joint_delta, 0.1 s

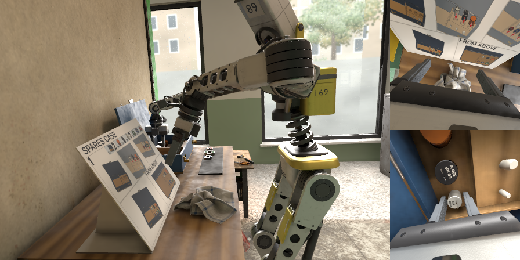R joints 82 28 -100 45 -85 75 -70, 592 -281 55, 0 0 -100, -100 5 0, 40. L joints 116 71 -120 127 72 -66 57, 431 276 181, 42 -2 -91, -5 -100 0, 110. Torso joints 440. Base. Camera 310 1045 403, 7 -98 -19, -100 -5 -6

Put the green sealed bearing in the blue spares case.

R528521502541500524519500 L500500500501500500500500 B500500500
